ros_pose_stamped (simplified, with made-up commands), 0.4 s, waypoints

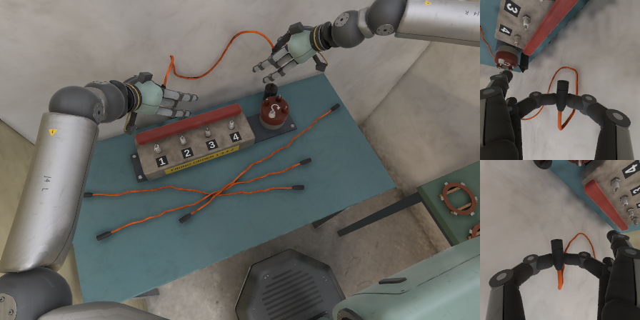R 739 -60 313, 57 42 -70, -69 71 -13, 10, tips 0 -17 128, 23 77 146, 0 10 130, -23 77 146. L 714 261 313, 50 -51 -70, 78 61 11, 9, tips 0 16 128, 23 -77 145, 0 -10 130, -23 -77 145. Base. Camera 223 284 927, 36 -20 -91, -37 -93 5
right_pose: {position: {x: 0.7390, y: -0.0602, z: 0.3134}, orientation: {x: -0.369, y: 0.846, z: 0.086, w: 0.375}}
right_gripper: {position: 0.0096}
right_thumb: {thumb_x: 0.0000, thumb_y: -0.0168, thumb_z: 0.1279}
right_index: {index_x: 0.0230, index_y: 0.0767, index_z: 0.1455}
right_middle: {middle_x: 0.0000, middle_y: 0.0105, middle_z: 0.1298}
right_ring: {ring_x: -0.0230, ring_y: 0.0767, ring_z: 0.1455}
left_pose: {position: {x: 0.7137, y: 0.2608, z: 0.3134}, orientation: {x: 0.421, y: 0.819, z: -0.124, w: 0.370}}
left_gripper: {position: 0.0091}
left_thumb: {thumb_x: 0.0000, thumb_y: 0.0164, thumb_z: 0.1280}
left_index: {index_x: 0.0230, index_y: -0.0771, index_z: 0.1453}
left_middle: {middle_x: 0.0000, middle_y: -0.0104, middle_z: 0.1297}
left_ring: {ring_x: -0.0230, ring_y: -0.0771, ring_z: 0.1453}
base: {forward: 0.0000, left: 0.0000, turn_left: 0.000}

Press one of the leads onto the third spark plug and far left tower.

right_pose: {position: {x: 0.7394, y: -0.0497, z: 0.2571}, orientation: {x: -0.304, y: 0.813, z: 0.144, w: 0.476}}
right_gripper: {position: 0.0000}
right_thumb: {thumb_x: 0.0000, thumb_y: -0.0029, thumb_z: 0.1200}
right_index: {index_x: 0.0230, index_y: 0.0773, index_z: 0.1446}
right_middle: {middle_x: 0.0000, middle_y: -0.0105, middle_z: 0.1158}
right_ring: {ring_x: -0.0230, ring_y: 0.0773, ring_z: 0.1446}
left_pose: {position: {x: 0.7132, y: 0.1821, z: 0.2520}, orientation: {x: 0.373, y: 0.787, z: -0.183, w: 0.457}}
left_gripper: {position: 0.0000}
left_thumb: {thumb_x: 0.0000, thumb_y: 0.0033, thumb_z: 0.1206}
left_index: {index_x: 0.0230, index_y: -0.0762, index_z: 0.1452}
left_middle: {middle_x: 0.0000, middle_y: 0.0100, middle_z: 0.1163}
left_ring: {ring_x: -0.0230, ring_y: -0.0762, ring_z: 0.1452}
